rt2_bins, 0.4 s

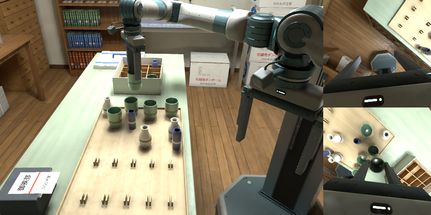R 426 -572 182, 0 1 -100, -25 -97 -1, 56. L 550 67 257, 0 0 -100, 0 -100 0, 128. Base. Camera 1013 223 632, -58 -62 -53, -73 68 0

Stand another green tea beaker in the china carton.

0 100 56 128 129 127 147 159 128 128 128 128 128 128 0 128 128 128
